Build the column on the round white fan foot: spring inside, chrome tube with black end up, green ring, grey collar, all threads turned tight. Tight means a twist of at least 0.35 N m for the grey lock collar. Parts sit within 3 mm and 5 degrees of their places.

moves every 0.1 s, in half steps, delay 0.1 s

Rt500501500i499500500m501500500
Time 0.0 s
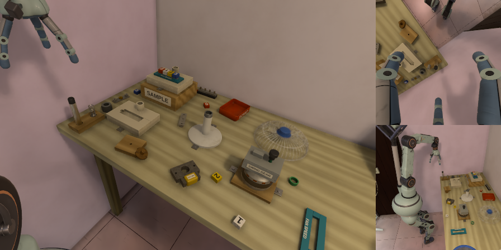C539 R408555378500600499401500513142t500418647i571541647m429541647e435470298

R501510509500504500500t500512500i490494500m510494500
R501524521500510500500
R503542538501520502500t500511500i491495500m509495500
R504560554500528504500t500507499i491495499m509495499
R506572565500532504500t500506500i491495500m509495500
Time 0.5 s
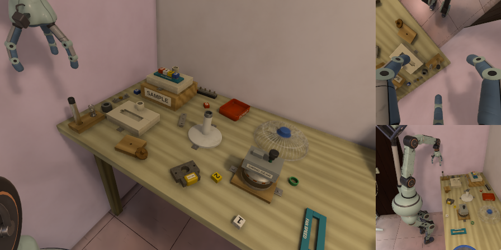C539 R409561384499600499403499523123t500431647i560535647m440535647e433472303

R505580568501534502500t500505500i491495500m509495500
R505578568504536502500t500506500i490494500m510494500
R505580568502536503500t500507500i490494500m510494500
R507578567502536503500t500508500i490494500m510494500
R506574565504534502500t500508500i490494500m510494500
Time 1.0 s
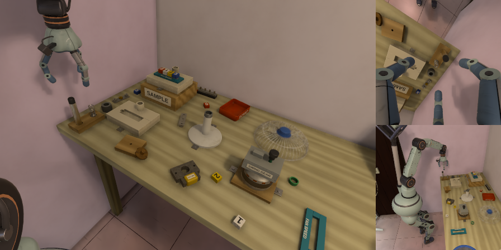C539 R410582402496600500415497553094t500441647i546526647m454526647e430482323

R504560554504528502500t500508500i490494500m510494500
R503544538503520501500t500508500i490494500m510494500
R502524522503510501500t500508500i489494500m511494500
Rt500511500i489494500m511494500
R500502500t500512500i491495500m509495500
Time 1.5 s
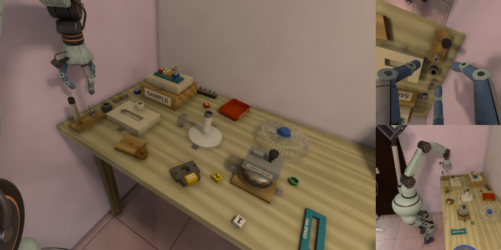C539 R411595413496600503427495568064t500453647i531518647m468518647e429492335

Rt500512500i495497500m505497500
Rt500512500i497498500m503498500
Rt500502499i496498499m504498499
Rt500510497i485491494m516491494
Rt500503499i498499499m502499499
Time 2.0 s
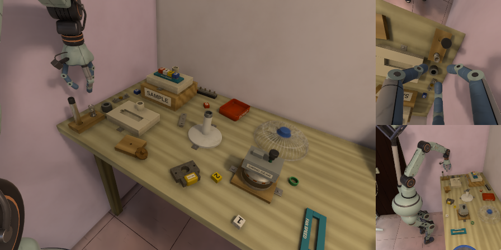C539 R411595413495600503427495568042t500467646i523513647m477513647e429492335

R500510500t500512497i489493495m511493495
R500524500t500501502i507504503m492504503
R500542500
R501558502
R501564502
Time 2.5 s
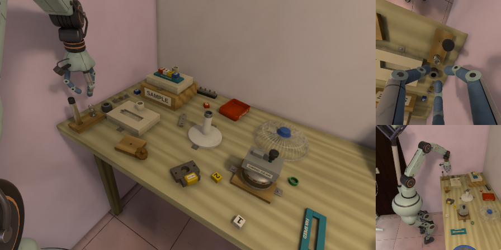C539 R411601413495600503427495568034t500473647i521512646m479512646e429494337

R500558500i502501500
R502546499
R502532499
R500526500
R500524500
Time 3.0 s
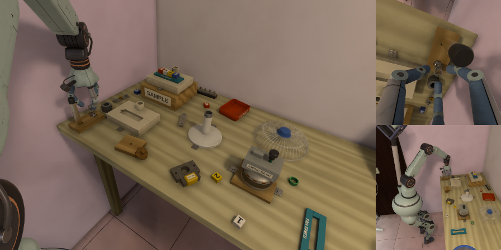C539 R411614413495600503427495568038t500473647i524513646m477513647e428500342

R500516500
R500508500
hold
hold
Rt500502500i499500500m502499500
Rt500506500i496498500m505498500
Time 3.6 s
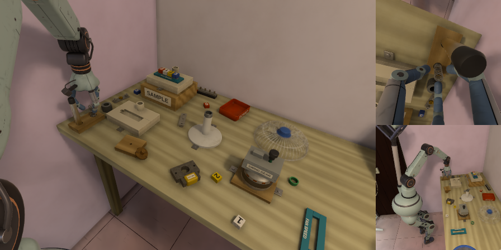C539 R411618413495600503427495568038t500473647i524513646m477513647e428501344

hold
Rt500506500i496498500m505497500
Rt500506500i496498500m505497500
Rt500506500i496498500m505497500
Rt500506500i496497500m505497500
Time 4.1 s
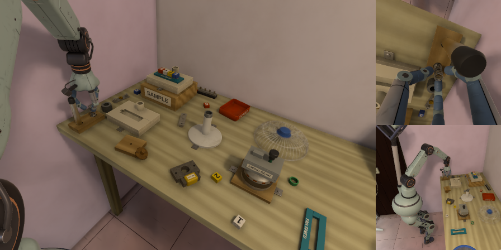C539 R411617413495600503427495568024t500481647i519511647m483510647e428501344

Rt500506500i496497500m505497500
Rt500506500i496497500m505497500
Rt500500499i495498500m501499499
R500500500t500506497i494497497m507495496
Rt500512493i487492492m515491490
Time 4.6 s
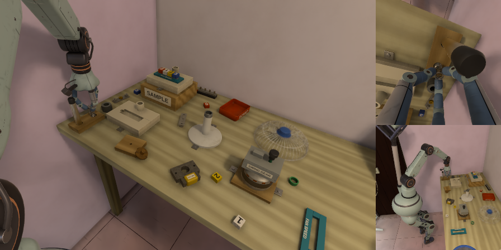C539 R411617413495600503427495568017t500485648i515509648m486509648e428501344

Rt500516492i483490489m520489488
R500488500t500513494i487492492m516491491
R500470500t500512494
R500446500
R500426500m515490491
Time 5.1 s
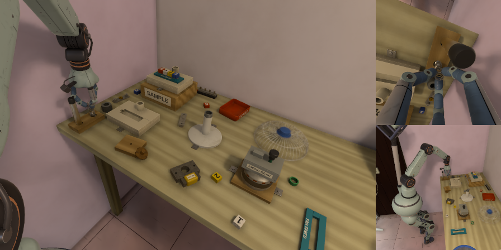C539 R411613413495600503427495568014t500487647i514508646m487508647e428500342

R504408500
R509396499
R532404494t500513494i485492492
R563420491t500514492i483491490m517488489
R587452487t500516492i482490489m519487488
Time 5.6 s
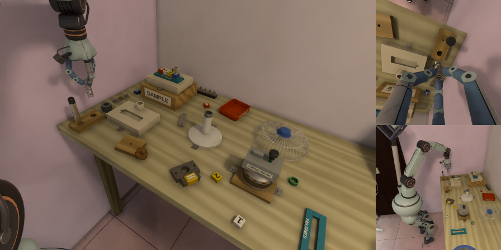C539 R416588412495600503427494568014t500487647i514508646m487508647e431490333

R602476485t500514492i484491490m517488489
R608492483t500511494i487492492m515490491
R611496484
R609496485t500512494i486492492
R611496484i487493493
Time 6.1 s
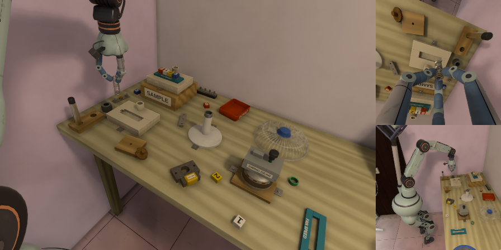C539 R444583408495600503427494568014t500487646i514508646m487508647e441485327

R610496482i486492492
R610496482i487493493
R608496483i486492492
R609496485i487493493
R613496484499502498500
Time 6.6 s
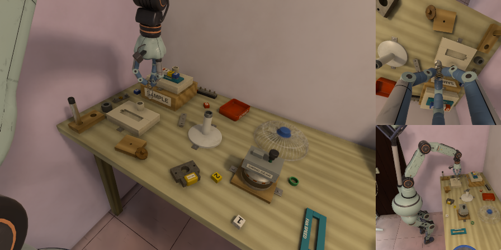C539 R474582404494600503427494568014t500487646i514508646m487508647e451485326

R612496483
R610496482
R608494483i486492492m515489491
R606494484i487493493m514490492
R603496486i486492492m515489491
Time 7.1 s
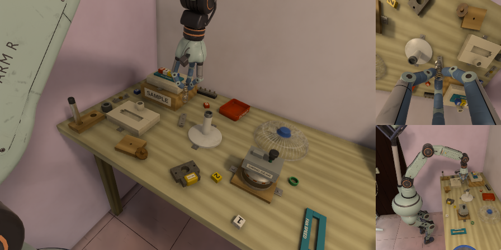C539 R504580400495600503428494569014t500487646i514508646m487508647e464489327

R587498487i487493493m515490492
R563498491
R534498495m515490491
R513500499
R502500499499500498500
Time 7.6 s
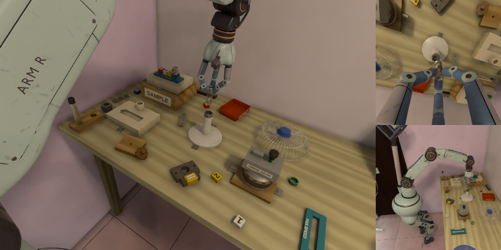C539 R522580397495600503428494569014t500487646i514508646m487508647e474495328

hold
R498500501
R500508500
R503522501501500497500
R504530500
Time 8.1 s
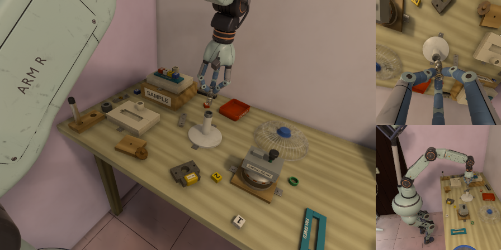C539 R522581397496600503427495569014t500487646i514508646m487508647e474496329

R503532498502500499500
R503528498502500499500
R502522499
R500518500
R500516500
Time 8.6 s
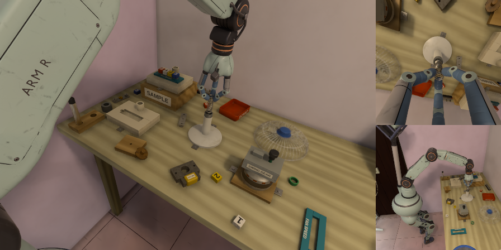C539 R523588397497600503427495569014t500487646i514508646m487508647e475497330

R501524502
R501536502
R500540500
R500532500
R499526498
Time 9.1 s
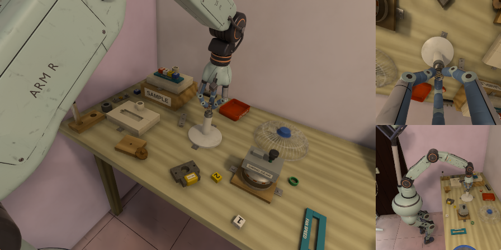C539 R523597397497600503427495569014t500487646i514508646m487508647e476499331

R500522500
R500518500
hold
hold
Rt500511495i488493493m514490491
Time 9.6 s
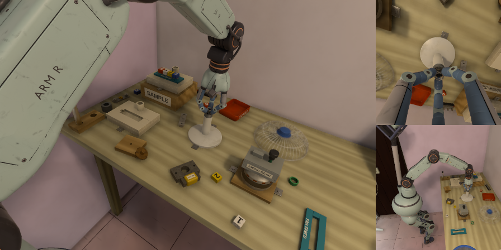C539 R523601397497600503427495569014t500487646i514508646m487508647e477501333

Rt500505498i494496497m507495496
Rt500499500i500501500m499500500
Rt500498500i502501500m498501500
Rt500496500i504502500m496502500
Rt500488499i510506500m490506499
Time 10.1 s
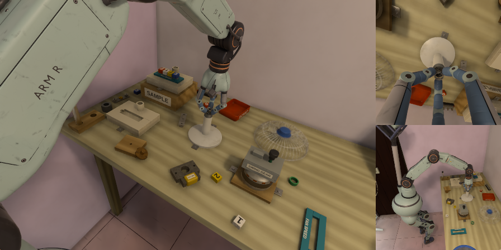C539 R523601397497600503427495569018t500484647i516509646m485509647e477501332

Rt500487499i510506500m490506499
Rt500491500i506504501m493504500
hold
hold
hold
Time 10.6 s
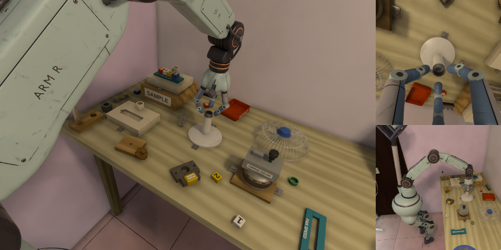C539 R523601397497600503427495569040t500472647i525514647m476514647e477501332

hold
R500498500
R497486499
R496466500
R477460501
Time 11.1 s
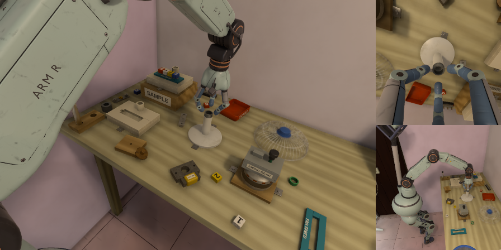C539 R522599397497600503427495569040t500472647i524514647m476514647e476500332

R451464501
R426476503
R407488503
R397496502
R391498504
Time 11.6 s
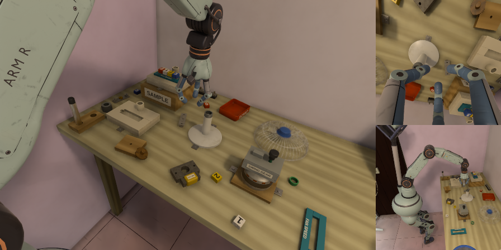C539 R505592397497600504427496569040t500472647i524514647m476514647e467492329

R391498504
R391498504
R388498503
R391498504
R391498504
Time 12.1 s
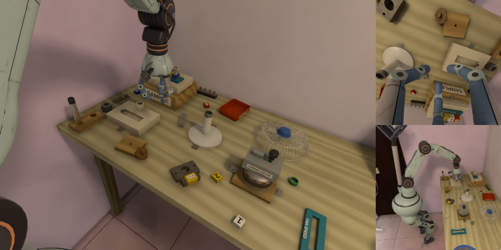C539 R475591398498600503427496569040t500472647i524514647m476514647e453485325

R388498503499500503500
R388498503
R390498502
R391498504
R388498503
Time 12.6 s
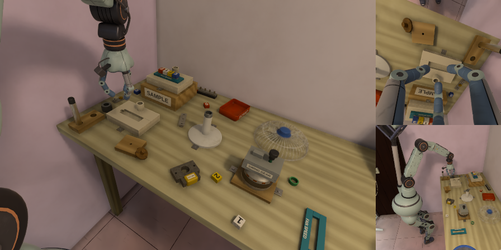C539 R444591398497600503427496569040t500472647i524514647m476514647e443482323

R388498503
R391498504499500503500
R393498504
R395500503
R413500501
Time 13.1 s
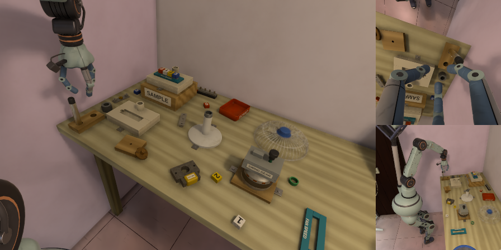C539 R415590399497600503427496569040t500472647i524514647m476514647e432482324

R436500501498500501500
R466498503
R487500501
hold
hold
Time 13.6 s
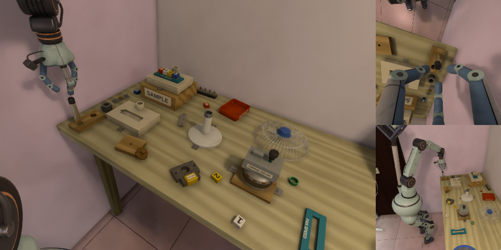C539 R403590399497600502428497569040t500472647i524514647m476514647e427484326

R500502500
R500516500
R501534502
R501546502
R501552502
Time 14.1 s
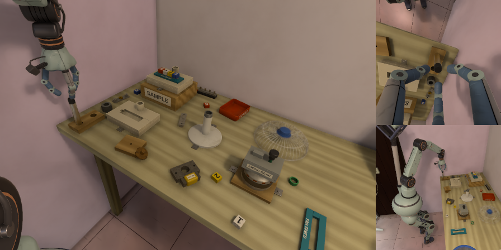C539 R403595399497600502428496569040t500472647i524514647m476514647e427485327

R500554500
R500554500
R500546500
R500536500
R500520500
